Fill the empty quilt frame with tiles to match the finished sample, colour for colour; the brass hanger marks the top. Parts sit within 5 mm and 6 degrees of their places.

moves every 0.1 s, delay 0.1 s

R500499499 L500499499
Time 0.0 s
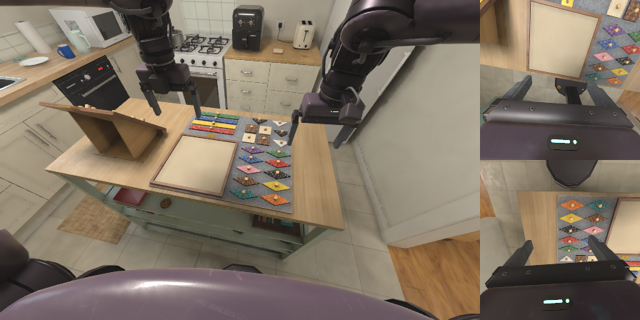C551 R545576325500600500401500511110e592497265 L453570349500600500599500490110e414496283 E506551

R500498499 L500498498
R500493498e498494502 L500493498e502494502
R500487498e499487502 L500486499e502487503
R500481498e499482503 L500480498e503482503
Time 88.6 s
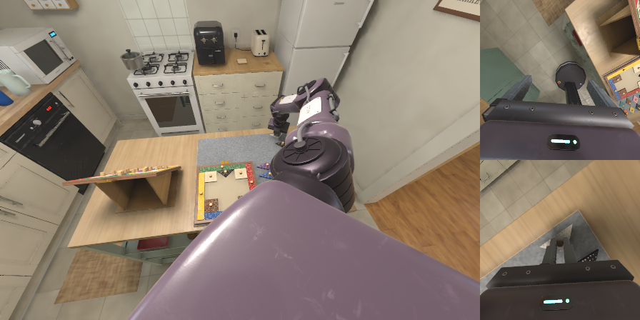C553 R556673432514594531592500460013e551562349 L371569246500600500555500584110e412496182 E443552

hold
hold
R500482498
R498468496500499500500
R488473485500493500500
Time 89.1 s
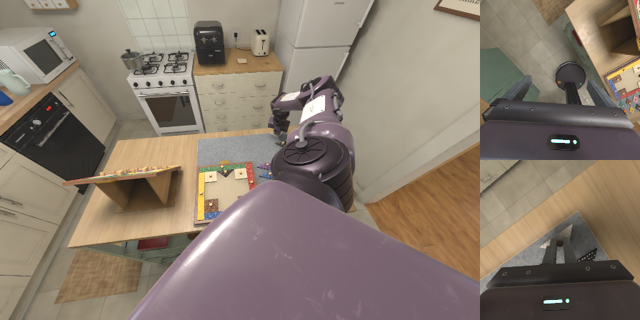C553 R556668432514594531592500460013e553561348 L371569246500600500555500584110e412496181 E443552

R474486472500487500500
R464492462500483500500
R457493457500480500500
R454494455500479500500
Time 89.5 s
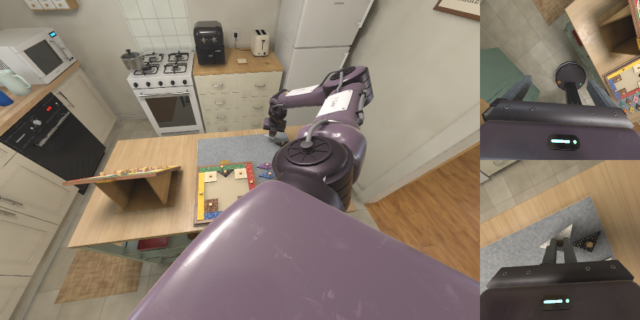C553 R543662419507594534598500480013e565552343 L371569246500600500555500584110e411496182 E443552

R454496454499479500500
R455496454499479501500
R456496455500479501500e507500496
R455497455500478500500
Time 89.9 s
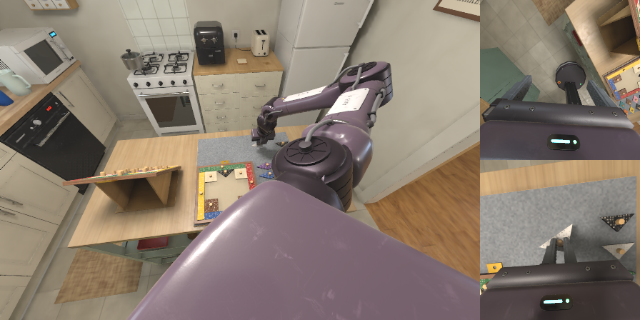C553 R523661400496594534599500513013e571548339 L371569247500600500555500584110e412496182 E443552

R455498454500479500500
R455499453500479500500
R455500454500479501500
R455501454499479500500
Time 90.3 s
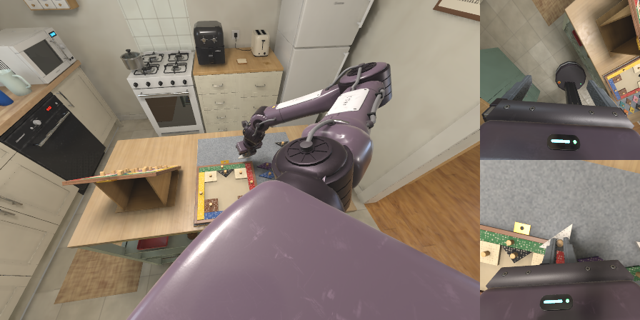C553 R502660380485594531590499544013e571549339 L371569247500600500555500584110e412495182 E443552

R455501454499479500500
R456502453500479500500
R457503453500479501500
R456503453500479501500
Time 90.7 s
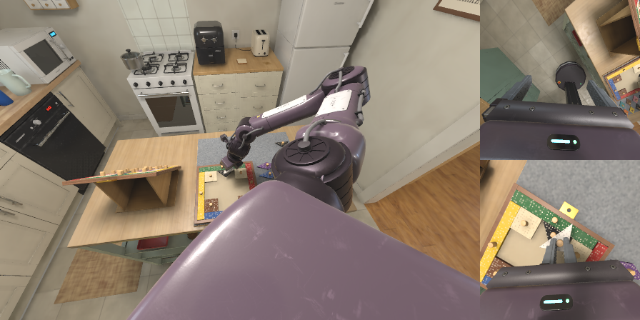C553 R482661360476594524571500571013e564552344 L371569247500600500555500584110e412495182 E443552

R457503454500479500500e464514516
R462503458500481500500
R468504467500484500500
R482512478499490500500
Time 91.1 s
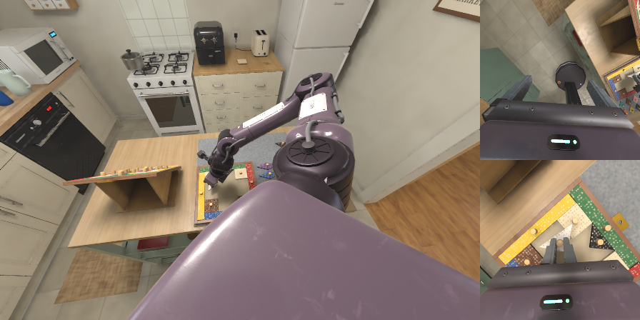C553 R464663342470594516546500589013e551559350 L371570247500600500555500584110e412495182 E443552

R492515490500495500500
R499510496
hold
hold
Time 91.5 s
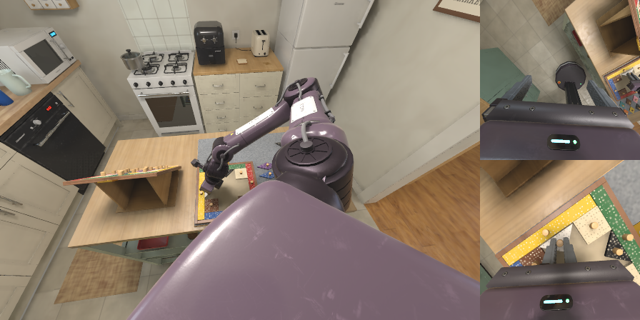C553 R461668338469594514540500592013e544563352 L371570247500600500555500584110e412495182 E443552

hold
R500501499
R500503500
R500505499
